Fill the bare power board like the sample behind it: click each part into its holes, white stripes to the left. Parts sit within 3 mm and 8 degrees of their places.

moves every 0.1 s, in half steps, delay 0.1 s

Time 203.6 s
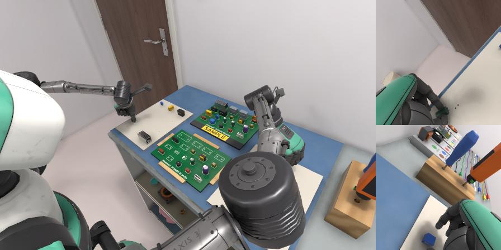C541 R564623346500600500573500431021t515521624i515571625m507544574r490540566l479539559e519561284 L423627422500600501552501415003t515467623i516440625m507456574r490460566l479461559e352567394

Lm500500497r500500497l501500497
Lt500502501i500498501m499500501r500500501l500500501
Lt500499500i500501500m499501502r500500502l500501502
Lt500497499i500503499m500500498r500499499l500500499
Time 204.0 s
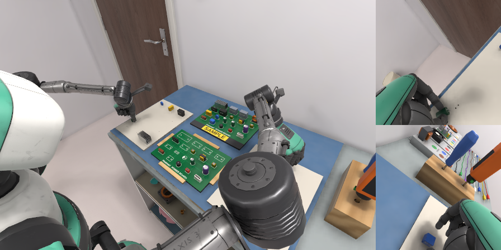C541 R564623346500600500573500431021t515521624i515571625m507544574r490540566l479539559e519561284 L423627422500600501552501415003t515467624i516441625m506456573r490460565l478461559e352567394

Lt500500501i499499501m500500501r500500501l500500501
L500498500t500499500i500501500m500500501r500500501l501500501
L500496500t501496499i501503499m500500499r500500499l501500499
L502492501t501493498i501506498m500500497r500500497
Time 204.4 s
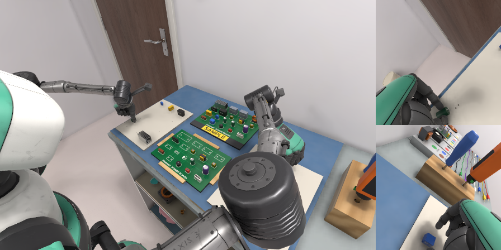C541 R564623346500600500573500431021t515521624i515571625m507544574r490540566l479539559e519561284 L423627422500600501553501415001t515466624i516443625m507456574r490460565l479461559e352567394

L504488500
L514488498m500500497r500500497l501499498
L525488499m500500497r500500497l501499498
L537490498t499506502i499493502m499500504r500500504l500500503e534482508
